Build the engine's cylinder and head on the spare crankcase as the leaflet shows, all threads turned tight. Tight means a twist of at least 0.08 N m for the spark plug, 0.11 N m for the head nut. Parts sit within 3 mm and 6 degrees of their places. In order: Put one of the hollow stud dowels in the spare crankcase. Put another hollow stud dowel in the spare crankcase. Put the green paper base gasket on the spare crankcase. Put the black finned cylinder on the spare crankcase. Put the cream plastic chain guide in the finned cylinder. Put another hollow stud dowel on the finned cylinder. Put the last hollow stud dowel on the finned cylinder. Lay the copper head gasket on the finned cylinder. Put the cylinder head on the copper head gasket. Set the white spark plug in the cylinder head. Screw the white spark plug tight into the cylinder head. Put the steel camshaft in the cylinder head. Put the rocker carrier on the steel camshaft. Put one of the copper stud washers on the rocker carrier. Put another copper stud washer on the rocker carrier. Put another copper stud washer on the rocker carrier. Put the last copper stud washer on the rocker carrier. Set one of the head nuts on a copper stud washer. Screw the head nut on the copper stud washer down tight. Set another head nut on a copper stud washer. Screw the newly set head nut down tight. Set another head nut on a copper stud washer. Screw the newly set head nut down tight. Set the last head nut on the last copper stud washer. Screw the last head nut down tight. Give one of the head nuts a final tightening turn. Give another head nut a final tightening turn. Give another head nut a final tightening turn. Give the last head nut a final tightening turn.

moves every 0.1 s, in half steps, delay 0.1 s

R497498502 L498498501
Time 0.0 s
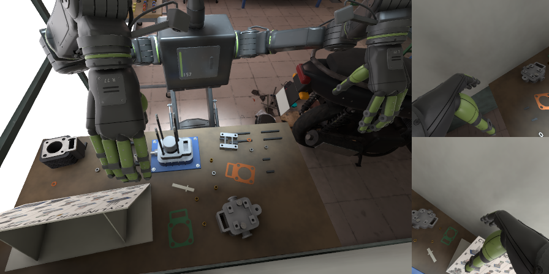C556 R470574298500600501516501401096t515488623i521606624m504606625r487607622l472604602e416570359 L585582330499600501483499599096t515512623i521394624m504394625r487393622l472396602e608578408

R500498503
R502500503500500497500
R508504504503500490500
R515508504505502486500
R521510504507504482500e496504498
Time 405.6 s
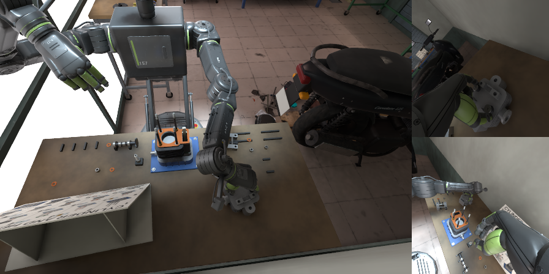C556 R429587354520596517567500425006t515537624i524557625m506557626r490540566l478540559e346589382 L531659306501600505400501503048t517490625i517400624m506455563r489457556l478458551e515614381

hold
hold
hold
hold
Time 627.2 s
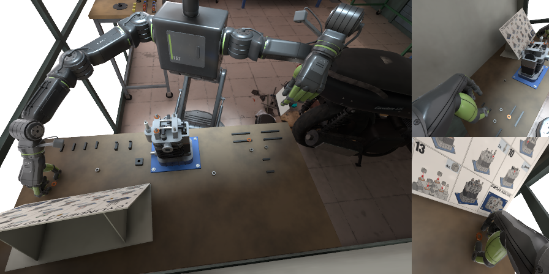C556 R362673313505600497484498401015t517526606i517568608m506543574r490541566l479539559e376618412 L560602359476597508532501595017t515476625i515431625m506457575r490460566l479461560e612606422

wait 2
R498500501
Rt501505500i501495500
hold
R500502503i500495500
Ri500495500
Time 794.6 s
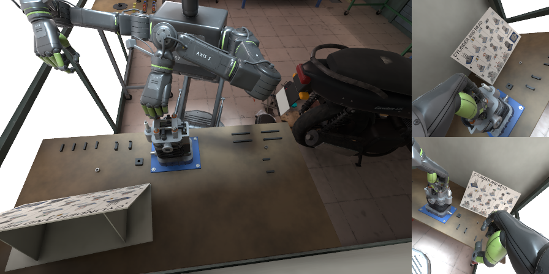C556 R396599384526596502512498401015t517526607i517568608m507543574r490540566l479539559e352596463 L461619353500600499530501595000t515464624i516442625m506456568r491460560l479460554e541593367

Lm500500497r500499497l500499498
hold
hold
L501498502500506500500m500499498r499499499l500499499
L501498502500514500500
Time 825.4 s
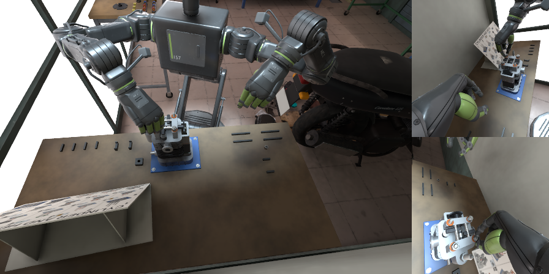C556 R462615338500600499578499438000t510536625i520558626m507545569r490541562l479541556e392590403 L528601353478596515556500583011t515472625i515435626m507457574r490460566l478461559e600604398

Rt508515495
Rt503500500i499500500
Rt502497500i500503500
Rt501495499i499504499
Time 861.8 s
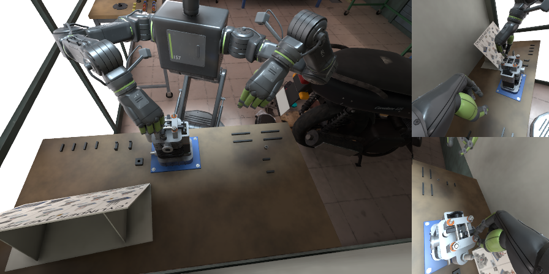C556 R462616338500600499578499438000t506540624i525555626m507545569r490541562l479541556e392590403 L528601353478596515556500583011t515472625i515435626m507457574r490460566l478461559e600604398

Rt511509497i496489495
Rt511511496
Ri496488494
Rt510513495
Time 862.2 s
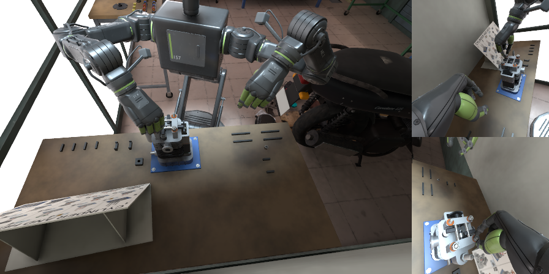C556 R462616338500600499578499438000t510537625i521557626m507545569r490541562l479541556e392590403 L528601353478596515556500583011t515472625i515435626m507457574r490460566l478461559e600604398

hold
hold
Rt504499500i498501500
Rt504495500i498504500
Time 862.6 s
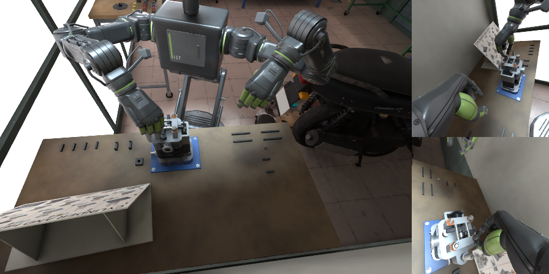C556 R462616338500600499578499438001t512535624i517558626m507545569r490541562l479541556e392590403 L528601353478596515556500583011t515472625i515435626m507457574r490460566l478461559e600604398

Rt504495500i499505500
Rt498497500i502503500
Rt492500500i507500500
Rt488504500i510496500
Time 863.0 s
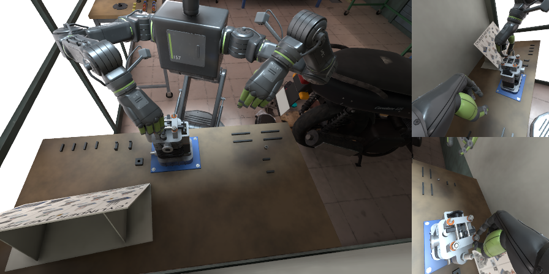C556 R462616338500600499578499438008t515530624i516563626m507545569r490541562l479541556e392590403 L528601353478596515556500583011t515472625i515435626m507457574r490460566l478461559e600604398

Rt490506500i510494500
Rt496508499i504493499
Rt505511499i498490498
Rt510513498i494486496
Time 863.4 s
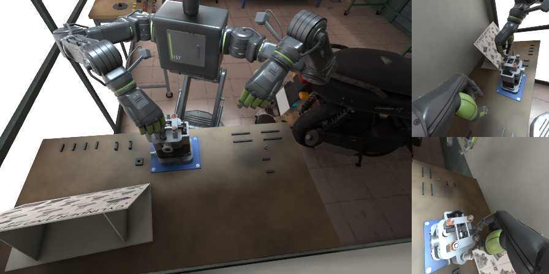C556 R462616338500600499578499438001t503536624i527558626m507545569r490541562l479541556e392590403 L528601353478596515556500583011t515472625i515435626m507457574r490460566l478461559e600604398

Rt512508499i494489497
hold
hold
Rt511508497i497488495
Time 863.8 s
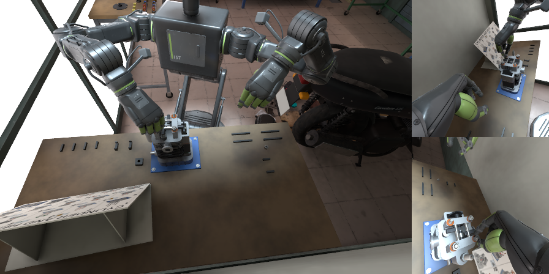C556 R462616337500600498578499438000t507540624i523557627m507545569r490541562l479541556e392590403 L528601353478596515556500583011t515472625i515435626m507457574r490460566l478461559e600604398

Rt511509497i497488495
Rt511509496i496487494
Rt511510496
hold
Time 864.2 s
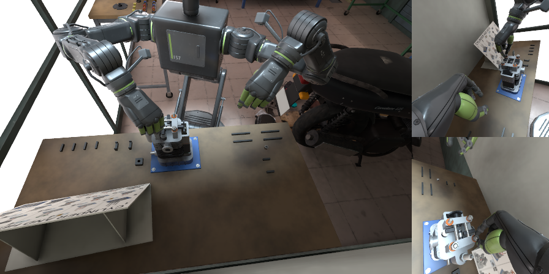C556 R462616337500600498578499438000t508539624i520557626m507545569r490541562l479541556e392590403 L528601353478596515556500583011t515472625i515435626m507457574r490460566l478461559e600604398

Rt511511496
Rt508496501i499501500
Rt507493501i498504500
Rt507492501i498505500
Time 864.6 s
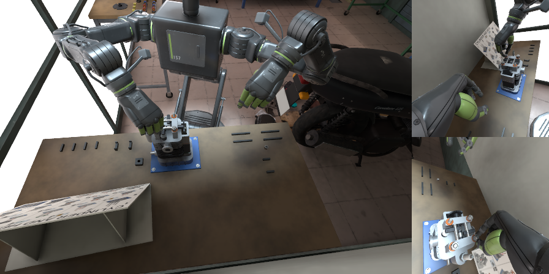C556 R462616337500600498578499438000t509538623i517558626m507545569r490541562l479541556e392590403 L528601353478596515556500583011t515472625i515435626m507457574r490460566l478461559e600604398

Rt503495501i500503500
Rt495498500i506501500
Rt490502500i510498500
Rt489506500i511495500
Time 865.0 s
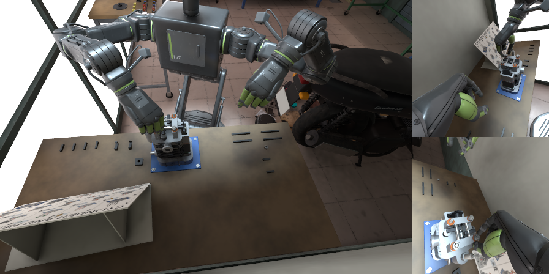C556 R462616338500600498578499438009t514530625i517562626m507545569r490541562l479541556e392590403 L528601353478596515556500583011t515472625i515435626m507457574r490460566l478461559e600604398

Rt493507500i506494500
Rt501510499i500491498
Rt508512498i495487496
Rt511513497i494486495
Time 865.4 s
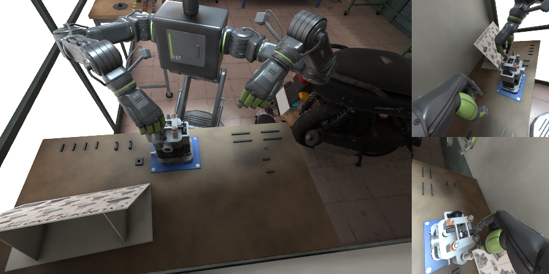C556 R462616338500600499578499438000t504537624i527556626m507545569r490541562l479541556e392590403 L528601353478596515556500583011t515472625i515435626m507457574r490460566l478461559e600604398

R497498502t511507499i495490497
hold
Rt512507498i496490496
Rt512508497i496489495
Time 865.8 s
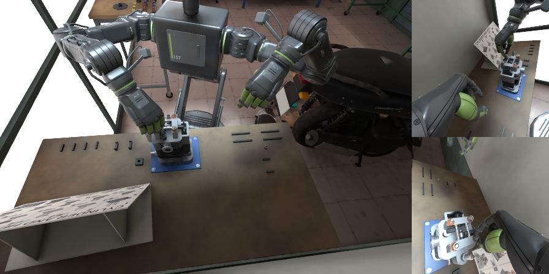C556 R462616338500600499578499438000t506540624i524556626m507545569r490541562l479541556e392590403 L528601353478596515556500583011t515472625i515435626m507457574r490460566l478461559e600604398

Rt512509496i496488494
Rt512511496i496487495
Rt512511496
hold
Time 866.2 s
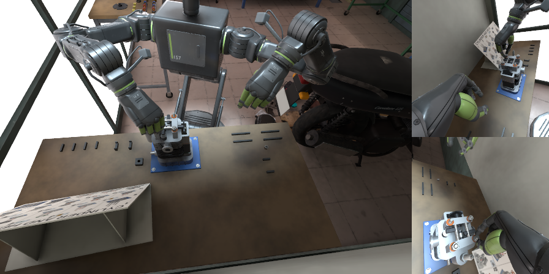C556 R462616337500600498578499438000t509539623i520558626m507545569r490541562l479541556e392590403 L528601353478596515556500583011t515472625i515435626m507457574r490460566l478461559e600604398

Ri500486495
Rt506507498i500489496
Rt506498500i499498498
Rt506492501i499505500
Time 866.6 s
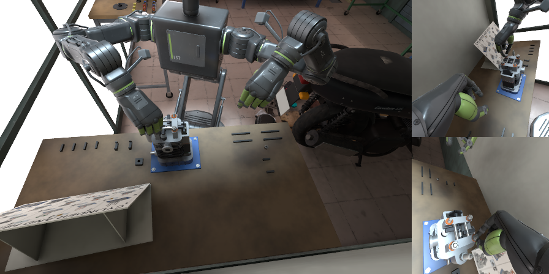C556 R462616337500600498578499438000t510539623i516558626m507545569r490541562l479541556e391590403 L528601353478596515556500583011t515472625i515435626m507457574r490460566l478461559e600604398

Rt506492501i499505500
hold
hold
Rt499499500i500501500
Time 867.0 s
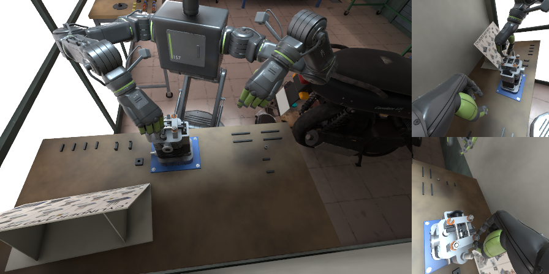C556 R462616338500600499578499438008t516531624i515562626m507545569r490541562l479541556e391590403 L528601353478596515556500583011t515472625i515435626m507457574r490460566l478461559e600604398

Rt500501500i500499500
Rt499500500i500501500m500500502r500500501
Rm499499504r500498503l500500502
hold
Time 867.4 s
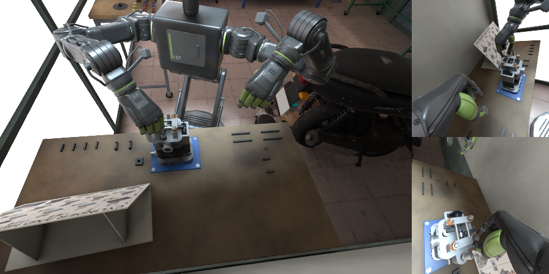C556 R462616338500600499578499438008t515531624i515562626m507545570r490541562l479541556e392590403 L528601353478596515556500583011t515472625i515435626m507457574r490460566l478461559e600604398

Rt500498500i500502499m500499503r500499503
Rl500499501
Ri500502500m500500501
Rl500499501
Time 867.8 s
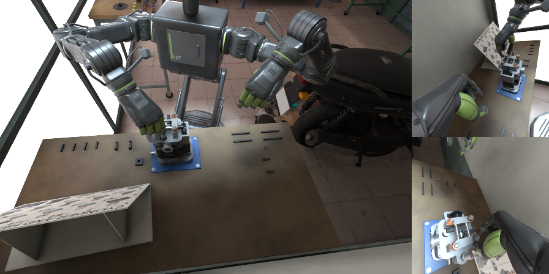C556 R462616338500600499578499438010t515529624i515564625m507544574r490540566l479540558e392590403 L528601353478596515556500583011t515472625i515435626m507457574r490460566l478461559e600604398

hold
R500500503500504500500l500499501
R498500501500508497500
hold
R498498501499504498500
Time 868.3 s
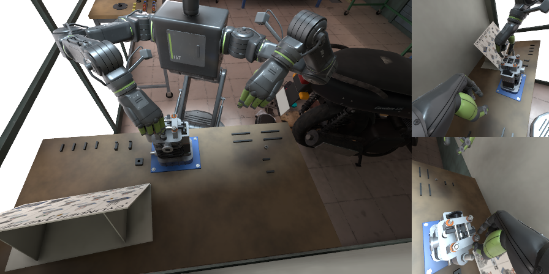C556 R462616337501600499576499435011t515529624i515566626m506544574r490540566l479539559e391590403 L528601353478596515556500583011t515472625i515435626m507457574r490460566l478461559e600604398

Rt500502501i500496500
R500498503t500504500i500494500
Rt500504500i500494500
Rt500505500i501494500
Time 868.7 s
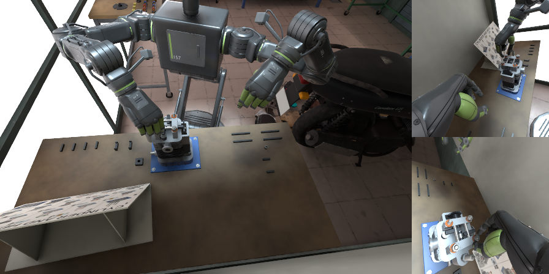C556 R462616337501600498575498434007t515531624i516561626m506544574r490540566l479539559e391590403 L528601353478596515556500583011t515472625i515435626m507457574r490460566l478461559e600604398

Rt500504500i501494500
Rt500499500
Rt501513496i502487495m500500499r500501499
Rt503528488i505473486m500500497r500500497l501501498
Rt505540478i508462475
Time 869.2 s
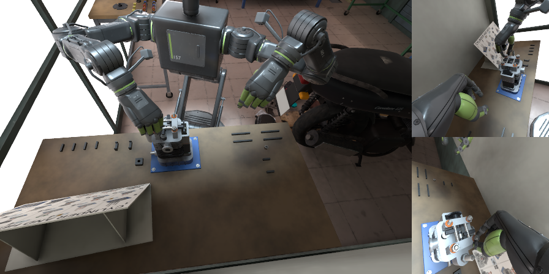C556 R462616337501600498575498434003t515532625i516557626m506544574r490540566l479539559e391590403 L528601353478596515556500583011t515472625i515435626m507457574r490460566l478461559e600604398

Ri508463477m500500497r500500497l501500497
Rt505539479i508463477m500500497r500500497l500500498
Rm500500497r500500497l500500498
Rm500500497r500500497l500500498
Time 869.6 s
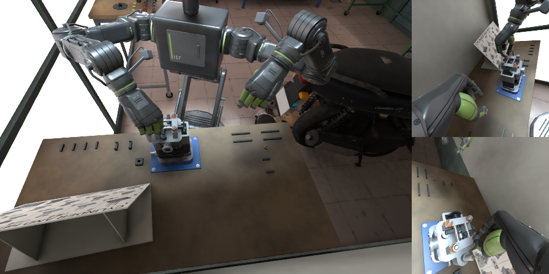C556 R462617337501600498575498434001t515534624i516556625m506544571r490540562l479539556e391590403 L528601353478596515556500583011t515472625i515435626m507457574r490460566l478461559e600604398

hold
Rm500500497r500501497l500501498
hold
Rm500500497l500501498
Rm500500497r499501498l500501498
hold
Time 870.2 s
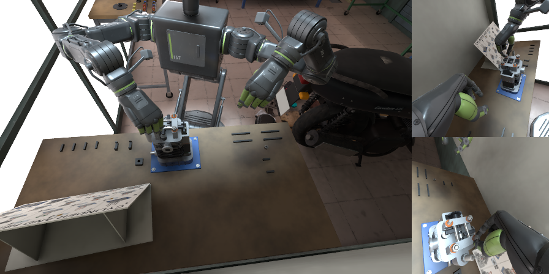C556 R462617337501600498575498434001t515534624i516556625m506544566r491541558l479541553e391590404 L528601353478596515556500583011t515472625i515435626m507457574r490460566l478461559e600604398

hold
R500498503500504500500m500501499r500502499
R500498503500512500500
R498496504500520500500
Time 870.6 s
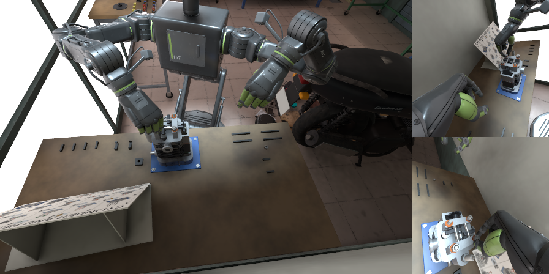C556 R462617337501600498574498433001t515534624i516556625m506545564r490542556l478541551e391590404 L528601353478596515556500583011t515472625i515435626m507457574r490460566l478461559e600604398

R498496504500526500500
R498498501500530500500
R497496502500532500500
R497496502500532500500t509539479
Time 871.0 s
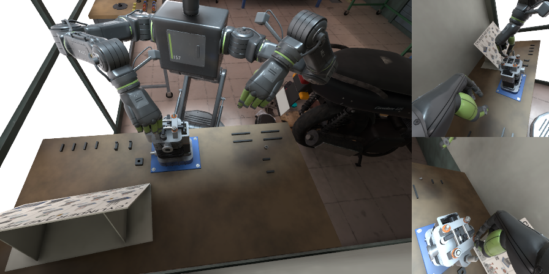C556 R462617337501600499561498421001t512534624i516556625m506545563r490543556l478541551e390588405 L528601353478596515556500583011t515472625i515435626m507457574r490460566l478461559e600604398

R496496501500532500500e508476504
R496496501498532501500
R496496501498532501500t513539479
R496496501500530500500
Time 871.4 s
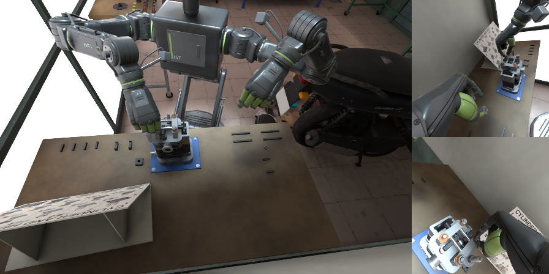C556 R462617338501600498541498409000t509535623i517556625m506545563r490543556l478541551e391583406 L528601353478596515556500583011t515472625i515435626m507457574r490460566l478461559e600604398

R496496501500530500500
R496496501501526502500
R494496502501520502500t517539479
R494496502498512501500
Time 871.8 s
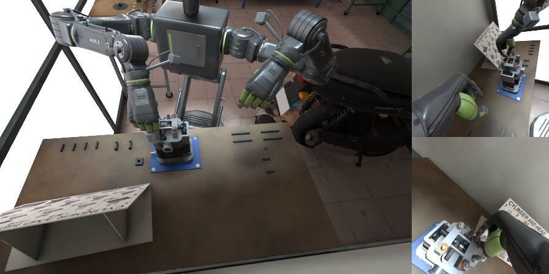C556 R463617337501600499521498402000t507535623i517555625m506545563r490543556l478541551e394580405 L528601353478596515556500583011t515472625i515435626m507457574r490460566l478461559e600604398

hold
Rt519539478i507465478
hold
Rt520540478
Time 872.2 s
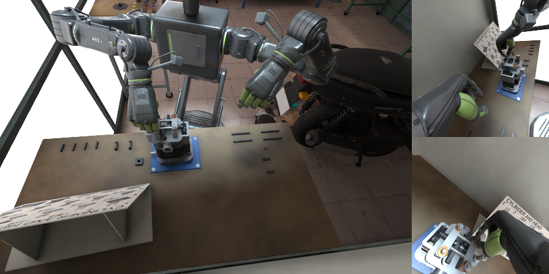C556 R463617337501600498516498401000t507535623i517555625m506545563r490543556l478541551e394580405 L528601353478596515556500583011t515472625i515435626m507457574r490460566l478461559e600604397

hold
hold
R497496502501506502500t520540477i507466478
R497496502501514502500
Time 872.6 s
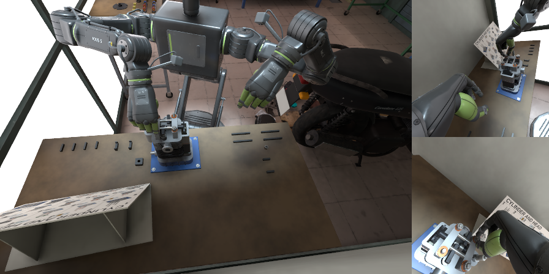C556 R462617337501600498516498401000t509535623i517555625m506545563r490543556l478541551e394580405 L528601353478596515556500583011t515472625i515435626m507457574r490460566l478461559e600604397

R497496502500522500500e517482500
R498496504500528500500t520541477i507466479
R498496504500526500500
R500496503500520500500
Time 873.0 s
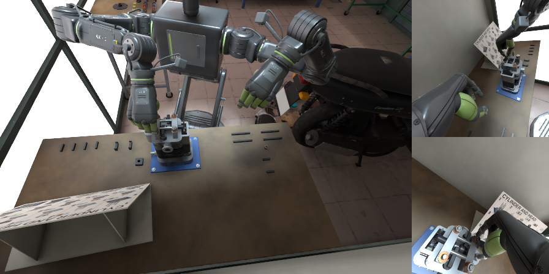C556 R462617337501600498504498400001t509534623i517555625m506545563r490543556l478541551e397577405 L528601353478596515556500583011t515472625i515435626m507457574r490460566l478461559e600604398

R498496504500512500500
hold
hold
Rt514526489i503478489
